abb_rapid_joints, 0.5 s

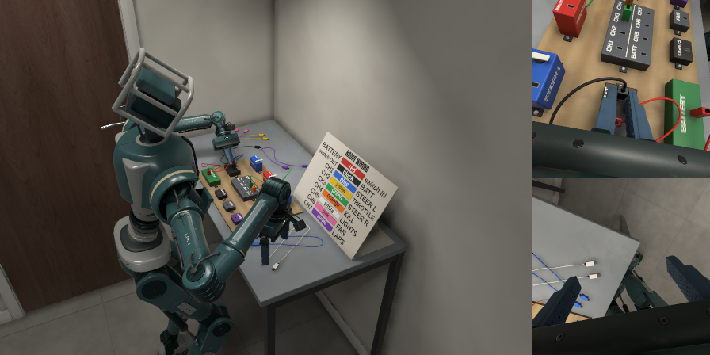R joints 113 102 -90 129 -78 111 -97, 259 -417 205, -1 1 -100, -81 -58 0, 110. L joints 15 63 -17 102 -70 81 -73, 396 274 64, -1 -74 -68, -100 0 1, 13. Torso joints 394. Base. Camera -169 -1259 1109, 35 74 -57, 90 -43 -1
T_ROB_R: MoveAbsJ [113.4,102.2,-89.5,129.1,-78.1,111.3,-96.5], vmax, fine, tool0;
T_ROB_R: g_MoveTo 110.0;
T_ROB_L: MoveAbsJ [15.3,63.2,-16.8,101.7,-69.8,80.8,-73.5], vmax, fine, tool0;
T_ROB_L: g_MoveTo 12.7;
Set_torso [394.3];
Set_base [0.0,0.0,0.0];

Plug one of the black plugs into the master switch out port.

T_ROB_R: MoveAbsJ [113.4,101.9,-89.5,129.0,-78.1,111.3,-96.4], vmax, fine, tool0;
T_ROB_L: MoveAbsJ [15.0,62.4,-17.4,100.6,-70.6,80.5,-74.7], vmax, fine, tool0;
T_ROB_L: g_MoveTo 0.0;
